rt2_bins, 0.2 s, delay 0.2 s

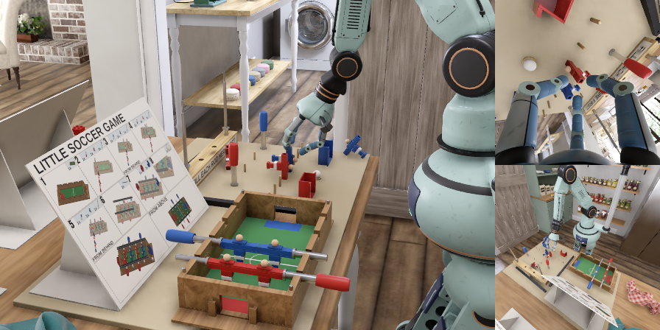R 396 -173 111, 48 -1 -88, 88 -4 48, 33, tips 0 -25 147, 21 12 146, -21 13 146. Base. Camera 125 1243 661, 25 -89 -39, -96 -26 -2

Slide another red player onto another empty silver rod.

0 134 127 118 128 128 128 219 128 131 128 126 127 128 130 127 128 128 128 128
